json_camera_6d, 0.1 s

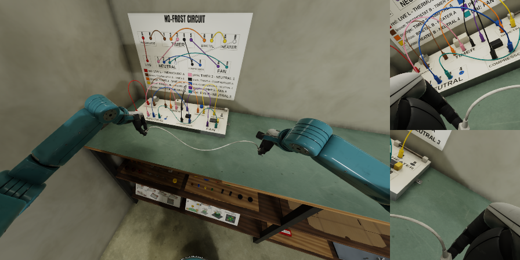R 262 80 514, -16 68 72, 45 -60 67, 1, tips 15 36 125, 16 59 126, 7 45 64. L -230 6 596, 19 73 66, 5 66 -75, 1, tips 15 -36 124, 16 -59 126, 7 -45 64. Base. Camera 524, 0 -75 -66
{"right": {"position": [0.262, 0.080, 0.514], "rotation": [-0.880, -0.428, 0.206, 0.446, -0.597, 0.666], "gripper": 0.001, "thumb": [0.015, 0.036, 0.125], "index": [0.016, 0.059, 0.126], "middle": [0.007, 0.045, 0.064]}, "left": {"position": [-0.230, 0.006, 0.596], "rotation": [0.980, -0.174, -0.093, 0.047, 0.665, -0.746], "gripper": 0.001, "thumb": [0.015, -0.036, 0.124], "index": [0.016, -0.059, 0.126], "middle": [0.007, -0.045, 0.064]}, "base": [0.000, 0.000, 0.000]}

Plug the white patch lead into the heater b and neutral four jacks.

{"right": {"position": [0.221, 0.074, 0.512], "rotation": [-0.803, -0.579, 0.143, 0.524, -0.569, 0.634], "gripper": 0.000, "thumb": [0.016, 0.043, 0.123], "index": [0.017, 0.051, 0.124], "middle": [0.007, 0.045, 0.064]}, "left": {"position": [-0.236, 0.004, 0.592], "rotation": [0.935, -0.330, -0.133, 0.126, 0.657, -0.743], "gripper": 0.000, "thumb": [0.016, -0.043, 0.122], "index": [0.017, -0.051, 0.124], "middle": [0.007, -0.045, 0.063]}, "base": [0.000, 0.000, 0.000]}
